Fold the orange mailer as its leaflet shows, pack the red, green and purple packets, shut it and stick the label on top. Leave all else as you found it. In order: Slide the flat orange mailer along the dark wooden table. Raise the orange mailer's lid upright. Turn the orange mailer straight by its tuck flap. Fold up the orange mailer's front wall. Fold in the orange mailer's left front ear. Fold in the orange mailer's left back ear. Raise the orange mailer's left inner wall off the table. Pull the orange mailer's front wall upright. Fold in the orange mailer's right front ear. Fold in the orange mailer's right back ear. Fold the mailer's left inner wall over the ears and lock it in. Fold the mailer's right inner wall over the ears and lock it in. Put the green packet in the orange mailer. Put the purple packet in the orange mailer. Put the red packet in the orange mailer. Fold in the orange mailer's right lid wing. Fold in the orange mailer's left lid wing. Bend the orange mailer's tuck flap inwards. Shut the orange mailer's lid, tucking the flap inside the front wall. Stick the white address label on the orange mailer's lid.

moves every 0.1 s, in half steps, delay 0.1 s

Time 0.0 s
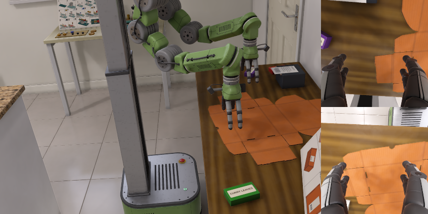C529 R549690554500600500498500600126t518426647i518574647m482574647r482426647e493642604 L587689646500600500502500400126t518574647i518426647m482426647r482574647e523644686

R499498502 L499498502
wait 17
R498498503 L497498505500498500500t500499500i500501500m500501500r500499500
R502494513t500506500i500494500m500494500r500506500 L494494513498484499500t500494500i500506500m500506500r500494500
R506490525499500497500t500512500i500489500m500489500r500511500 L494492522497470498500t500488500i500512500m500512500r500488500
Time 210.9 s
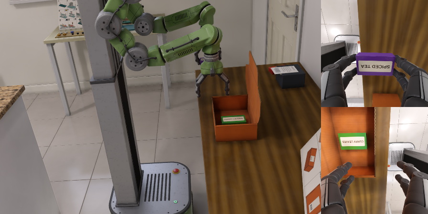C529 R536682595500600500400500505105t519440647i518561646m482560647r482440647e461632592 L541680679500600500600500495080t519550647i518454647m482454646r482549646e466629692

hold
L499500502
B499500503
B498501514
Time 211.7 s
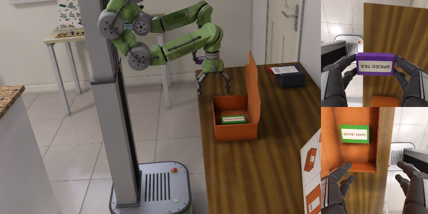C529 R539682604500600500400500496105t519440647i518561646m482560647r482440647e464632595 L536680688500600500600500504080t519550647i518454647m482454646r482549646e458629694

B489503573
B489503577
B489502577
B489502574
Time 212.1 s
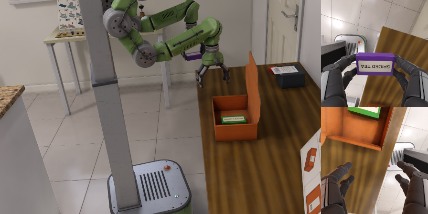C529 R540682625500600500403500475105t519440647i518561646m482560647r482440647e469632601 L520680707500600500597500525080t519550647i518454647m482454646r482549646e442629697

B490502567
B492502557
B494502544
B496501530
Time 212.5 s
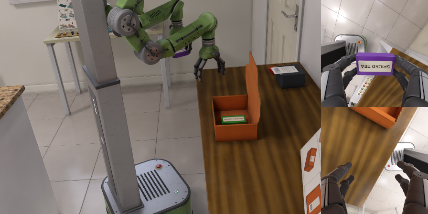C529 R538682641500600500408500460105t519440647i518561646m482560647r482440647e472632605 L505680719500600500591500541080t519550647i518454647m482454646r482549646e432629696

B498501515
B500500510
B501499517
B502498532
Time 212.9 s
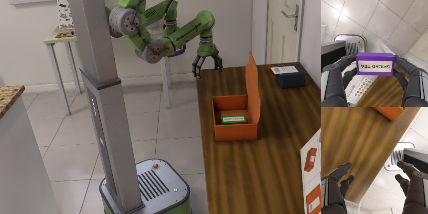C529 R537682648500600500411500454105t519440647i518561646m482560647r482440647e474632607 L498680723500600500588500547080t519550647i518454647m482454646r482549646e427629695

B502498547
B503498559
B504498569
B504497574
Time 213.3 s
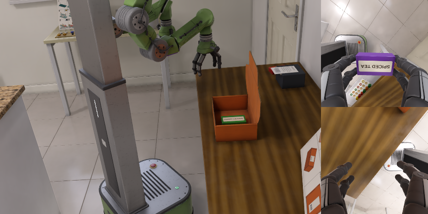C529 R538682659500600500417500444105t519440647i518561646m482560647r482440647e479632611 L490680729500600500582500557080t519550647i518454647m482454646r482549646e423629694

B504497577
B504497576
B504497572
B504497564
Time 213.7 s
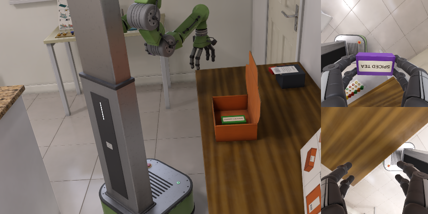C529 R533682683500600500433500426105t519440647i518561646m482560647r482440647e488632623 L470680740500600500566500575080t519550647i518454647m482454646r482549646e413629688

B503498554
B502499542
B501499527
B501499513
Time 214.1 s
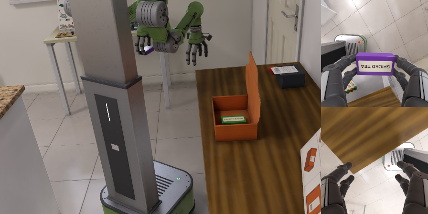C529 R528682695500600500444500417105t519440647i518561646m482560647r482440647e491632629 L459680743500600500556500583080t519550647i518454647m482454646r482549646e409629685

B501498510
B502495519
B503490535
B504487550
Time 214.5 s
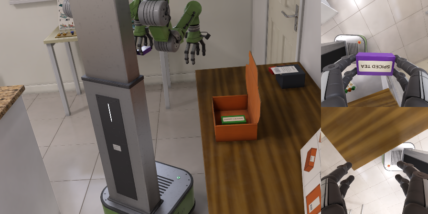C529 R527682700500600500449500414105t519440647i518561646m482560647r482440647e495632632 L454680744500600500551500586080t519550647i518454647m482454646r482549646e408629682

B506484562
B507482570
B507480575
B507480577
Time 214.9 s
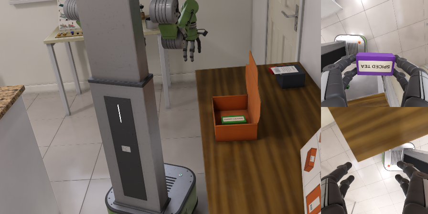C529 R522682713500600500465500406105t519440647i518561646m482560647r482440647e503632641 L443680743500600500535500594080t519550647i518454647m482454646r482549646e409629674

B507481576
B507482571
B506484562
B505487551
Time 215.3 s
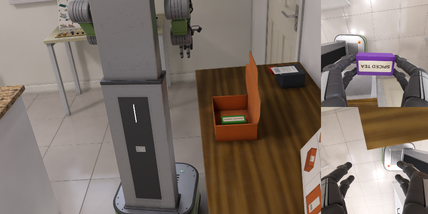C529 R515682727500600500485500401105t519440647i518561646m482560647r482440647e511632652 L431680739500600500514500599080t519550647i518454647m482454646r482549646e412629665

B503491537
B502495522
hold
hold
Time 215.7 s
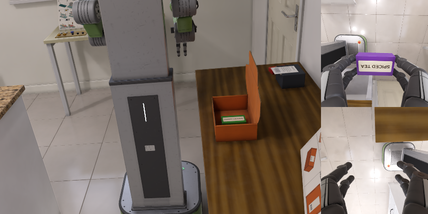C529 R510682733500600500495500400105t519440647i518561646m482560647r482440647e513632657 L426680737500600500505500600080t519550647i518454647m482454646r482549646e413629662

hold
hold
hold
hold
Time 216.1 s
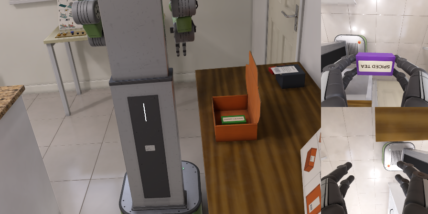C529 R510682732500600500495500400105t519440647i518561646m482560647r482440647e512632656 L425680737500600500505500600080t519550647i518454647m482454646r482549646e413629662

R537500527500512500500
R572502551500524500500
R592502545500530500500
R592502519500530500500
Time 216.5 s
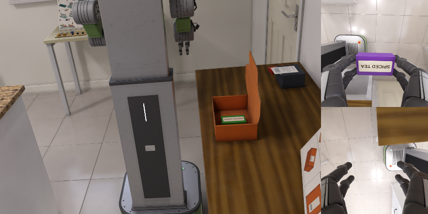C529 R517682737500600500487500401105t519440647i518561646m482560647r482440647e512633662 L425680737500600500505500600080t519550647i518454647m482454646r482549646e413629662

R594502499501532498500
R596504493501532498500
R596504488501530498500
R594504487501530498500
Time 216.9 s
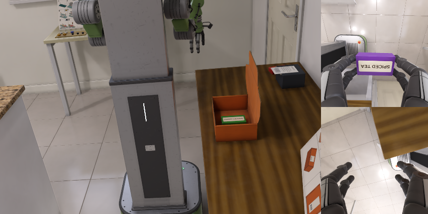C529 R538683740499600500463500407105t519440647i518561646m482560647r482440647e515633668 L425680737500600500505500600080t519550647i518454647m482454646r482549646e413629662

R592504488499530497500
R594504487498530499500
R595504483498530499500
R594504480501530498500
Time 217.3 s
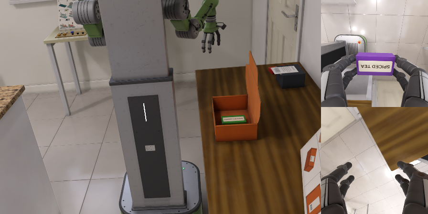C529 R558684737499600500444499417105t519440647i518561646m482560647r482440647e520633673 L425680737500600500505500600080t519550647i518454647m482454646r482549646e413629662

R593506475501528498500
R592506472499528497500
R593506468499530497500
R593506463499530497500
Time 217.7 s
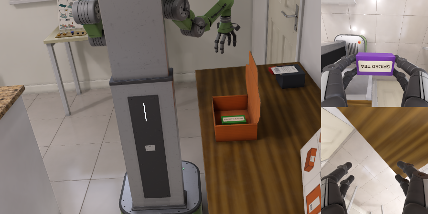C529 R577686732499600500428499431105t519440647i518561646m482560647r482440647e527633676 L426680737500600500505500600080t519550647i518454647m482454646r482549646e413629662

R592506458501530498500
R590506452501530498500
R590508445498530499500
R591508439498530499500
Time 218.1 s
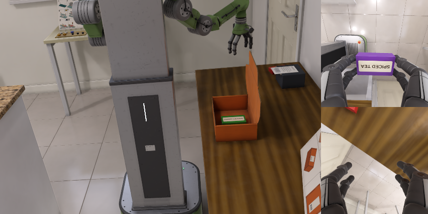C529 R597688724499600500415500448105t519440647i518561646m482560647r482440647e536632678 L426680737500600500505500600080t519550647i518454647m482454646r482549646e413629662

R590506433499528497500
R589506428499528497500
R584508425501528498500
R581508421501528498500
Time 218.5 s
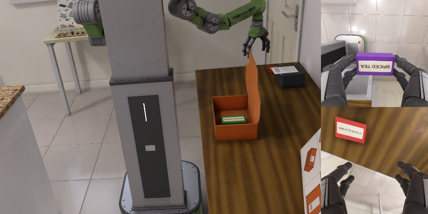C529 R615690710499600500406499467105t519440647i518561646m482560647r482440647e548629677 L426680737500600500505500600080t519550647i518454647m482454646r482549646e413629662

R577508416499526497500
R574506414498524499500
R570506412498522499500
R564504415499520497500
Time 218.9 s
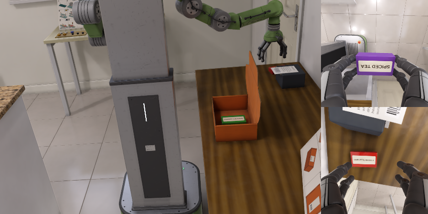C529 R632692693499600500401499484105t519440647i518561646m482560647r482440647e559626673 L426680737500600500505500600080t519550647i518454647m482454646r482549646e413629662

R539502444499514497500
R514500478
hold
hold
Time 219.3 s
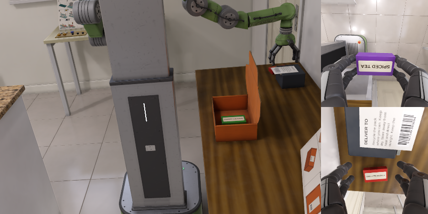C529 R639693683500600500400500492105t519440647i518561646m482560647r482440647e563624670 L426680737500600500505500600080t519550647i518454647m482454646r482549646e413629662

hold
hold
R498498499
R496498500
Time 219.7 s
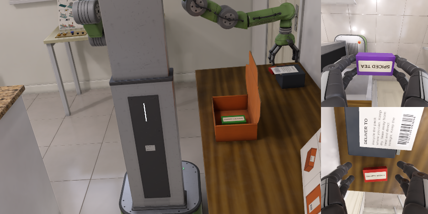C529 R639693684500600500400500492105t519440647i518561646m482560647r482440647e563624670 L426680737500600500505500600080t519550647i518454647m482454646r482549646e413629662

hold
hold
hold
R495500523500496500500
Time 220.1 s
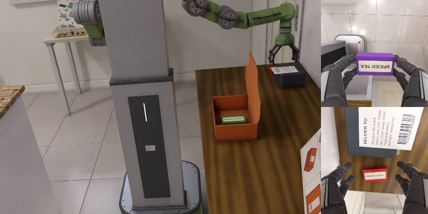C529 R639693684500600500400500492105t519440647i518561646m482560647r482440647e563624670 L426680737500600500505500600080t519550647i518454647m482454646r482549646e413629662

R493500545500494500500
R492502559500492500500
R493500557500492500500
R494500536
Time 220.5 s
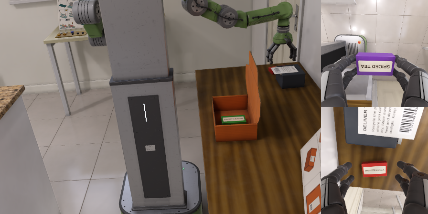C529 R638693693500600500401500488105t519440647i518561646m482560647r482440647e563623675 L426680737500600500505500600080t519550647i518454647m482454646r482549646e413629662

hold
hold
hold
hold
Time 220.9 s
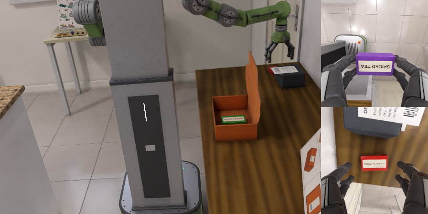C529 R637693696500600500401500487105t519440647i518561646m482560647r482440647e563623676 L426680737500600500505500600080t519550647i518454647m482454646r482549646e413629662

hold
hold
hold
R499526497t500503500i500497500m500498500r500502500
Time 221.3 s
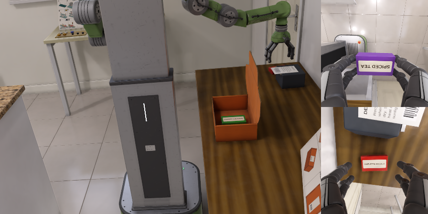C529 R637693696500600500401500487105t519440647i518561646m482560647r482440647e563623676 L426680737500600500505500600080t519550647i518454647m482454646r482549646e413629662

R501556498t500507500i500490501m500491501r500509501
R499566497t500502500i500497500m500498500r500502500
R500554500t500499500i500501500m500501500r500499500
R498542499t500497500m500504499
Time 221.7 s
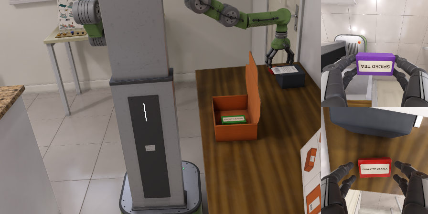C529 R638705696499600500401499487097t519443647i518556647m482556647r482443647e566624676 L426680737500600500505500600080t519550647i518454647m482454646r482549646e413629662

R497532498i500503500r500498499
R497518498
hold
hold
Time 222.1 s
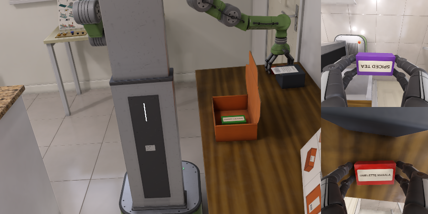C529 R638710696500600500401500486101t519442647i518559647m482559647r482442646e567623677 L426680737500600500505500600080t519550647i518454647m482454646r482549646e413629662

hold
Rt500507500i500495500m500494500r500506500
Rt500512500i500489500m500489500r500512500
Ri500488500m500488500
Rt500501500i500497501m500497501r500504501
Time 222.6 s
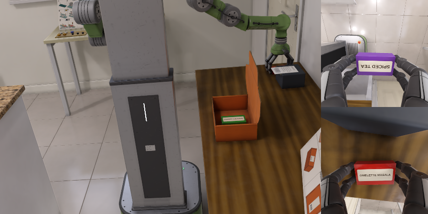C529 R638710696500600500401500487088t519449647i518552647m482552647r482449647e567624677 L426680737500600500505500600080t519550647i518454647m482454646r482549646e413629662

Rt500502500i500494501m500493501r500507501
Rt500506500i500488501m500488501r500512501
Rt500507500
Ri500490500
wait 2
R498470499
R498438499
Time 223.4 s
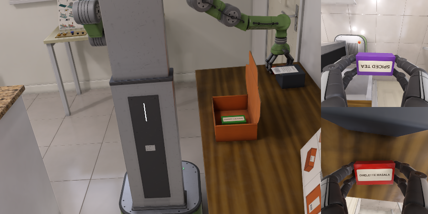C529 R638708696499600500401499487085t519450647i518551647m482551647r482450647e566624676 L426680737500600500505500600080t519550647i518454647m482454646r482549646e413629662

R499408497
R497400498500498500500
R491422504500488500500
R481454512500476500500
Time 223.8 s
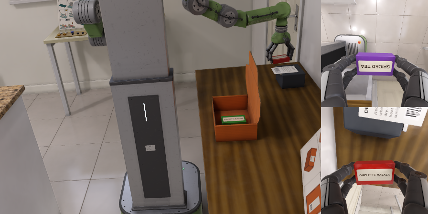C529 R637691697501600500401501484085t519450647i518551647m482551647r482450647e563623676 L426680737500600500505500600080t519550647i518454647m482454646r482549646e413629662

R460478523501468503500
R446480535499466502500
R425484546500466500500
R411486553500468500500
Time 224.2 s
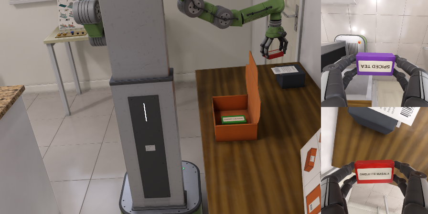C529 R627687703501600500408500461076t519454647i518545647m482544647r482456647e554626677 L426680737500600500505500600080t519550647i518454647m482454646r482549646e413629662

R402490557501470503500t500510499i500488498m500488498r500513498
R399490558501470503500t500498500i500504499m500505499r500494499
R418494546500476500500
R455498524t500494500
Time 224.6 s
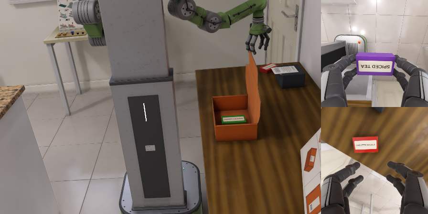C529 R608685715501600500418500443072t519456647i518543646m482542647r482458647e541630677 L425680737500600500505500600080t519550647i518454647m482454646r482549646e413629662

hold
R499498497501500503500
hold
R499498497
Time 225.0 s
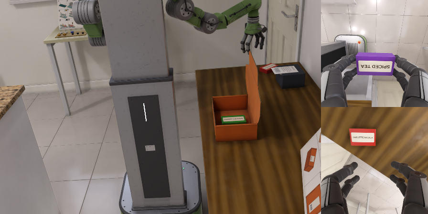C529 R606685716500600500418500442077t519454646i518546646m482546646r482454646e540630677 L426680737500600500505500600080t519550647i518454647m482454646r482549646e413629662

hold
R500498496t500497500i500504500m500504500r500496500
R516502486t500491500i500509500m500509500r500491500
R531508479500502500500t500487500i500513500m500513500r500487500
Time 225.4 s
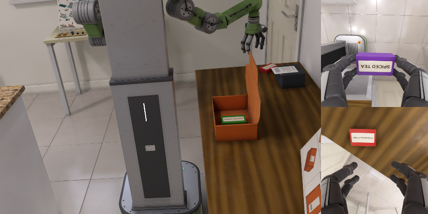C529 R607685715500600500418500442081t519452646i518548646m482548647r482452646e540630677 L426680737500600500505500600080t519550647i518454647m482454646r482549646e413629662

R539512475m500511500
R539512475501504498500
R538510476
R536510475
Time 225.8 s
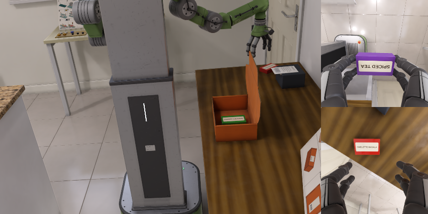C529 R616688710500600500417500444104t519440647i518559646m482560647r482441646e546629677 L426680737500600500505500600080t519550647i518454647m482454646r482549646e413629662

R535510474500502500500i500501500r500499500
R536510473
R536510475
R534508479501502498500
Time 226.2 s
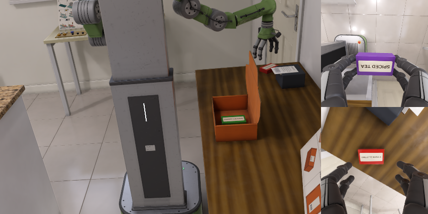C529 R623690706499600500417499445104t519440646i518560646m482560647r482440646e551628677 L426680737500600500505500600080t519550647i518454647m482454646r482549646e413629662

R518504485
hold
hold
hold
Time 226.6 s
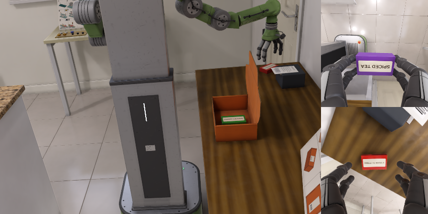C529 R627692704500600500416500446104t519440646i518560646m482560647r482440646e554627677 L426680737500600500505500600080t519550647i518454647m482454646r482549646e413629662

R498498499
R500506500t500502500i500498500m500498500r500502500
R500530500t500506501i500492501m500492501r500508501
R501550498t500501500i500499500m500499500r500501500
